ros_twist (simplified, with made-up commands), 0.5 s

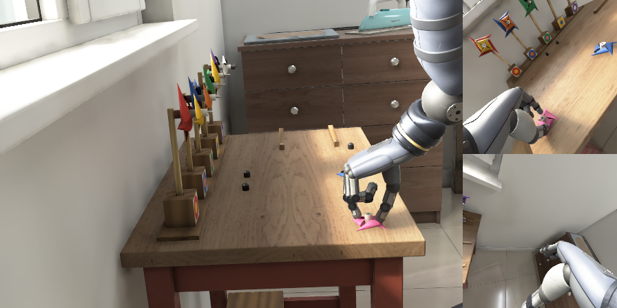R 545 -226 419, 0 0 -100, 100 0 0, 96, tips 15 -12 123, 21 106 124, 4 106 125, -13 107 122, -28 104 102. L 193 473 23, 6 2 -100, -95 -31 -6, 10, tips 15 -29 125, 15 -65 126, 6 -43 74, -10 -40 66, -21 -39 59. Base. Camera -214 1243 393, 64 -71 -29, -76 -65 -8

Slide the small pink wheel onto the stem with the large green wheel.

right_twist: {linear: {x: 0.000, y: 0.000, z: 0.000}, angular: {x: 0.00, y: 0.00, z: 0.00}}
right_gripper: {position: 0.096}
right_thumb: {thumb_x: 0.000, thumb_y: 0.000, thumb_z: 0.000}
right_index: {index_x: 0.000, index_y: 0.000, index_z: 0.000}
right_middle: {middle_x: 0.000, middle_y: 0.000, middle_z: 0.000}
right_ring: {ring_x: 0.000, ring_y: 0.000, ring_z: 0.000}
right_little: {little_x: 0.000, little_y: 0.000, little_z: 0.000}
left_twist: {linear: {x: 0.000, y: 0.000, z: 0.000}, angular: {x: 0.00, y: 0.00, z: 0.00}}
left_gripper: {position: 0.000}
left_thumb: {thumb_x: 0.000, thumb_y: -0.017, thumb_z: 0.000}
left_index: {index_x: 0.003, index_y: 0.020, index_z: 0.001}
left_middle: {middle_x: 0.000, middle_y: 0.000, middle_z: 0.000}
left_ring: {ring_x: 0.000, ring_y: 0.000, ring_z: 0.000}
left_little: {little_x: 0.000, little_y: 0.000, little_z: 0.000}
cmd_vel: {linear: {x: 0.000, y: 0.000}, angular: {z: 0.000}}
